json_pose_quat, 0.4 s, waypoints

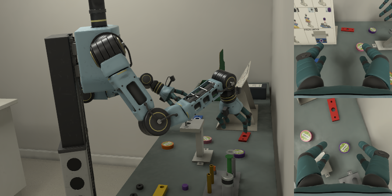R 541 -146 133, 31 28 -91, 68 -74 1, 74, tips 19 -45 131, 19 45 131, -19 45 131, -19 -45 131. L 416 169 147, 76 -39 -51, -46 -89 -1, 91, tips 19 53 131, 19 -54 131, -19 -54 131, -19 54 131. Base. Camera 62 -1314 610, 11 96 -27, 99 -14 -8
{"right": {"position": [0.541, -0.146, 0.133], "rotation": [0.074, -0.911, -0.355, -0.198], "gripper": 0.074, "thumb": [0.019, -0.045, 0.131], "index": [0.019, 0.045, 0.131], "middle": [-0.019, 0.045, 0.131], "ring": [-0.019, -0.045, 0.131]}, "left": {"position": [0.416, 0.169, 0.147], "rotation": [0.114, 0.843, -0.211, 0.482], "gripper": 0.091, "thumb": [0.019, 0.053, 0.131], "index": [0.019, -0.054, 0.131], "middle": [-0.019, -0.054, 0.131], "ring": [-0.019, 0.054, 0.131]}, "base": [0.000, 0.000, 0.000]}

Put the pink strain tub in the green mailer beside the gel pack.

{"right": {"position": [0.549, -0.146, 0.087], "rotation": [0.071, -0.909, -0.372, -0.175]}, "left": {"position": [0.447, 0.093, 0.127], "rotation": [0.075, 0.918, -0.231, 0.314], "gripper": 0.080, "thumb": [0.019, 0.048, 0.131], "index": [0.019, -0.048, 0.131], "middle": [-0.019, -0.048, 0.131], "ring": [-0.019, 0.048, 0.131]}}
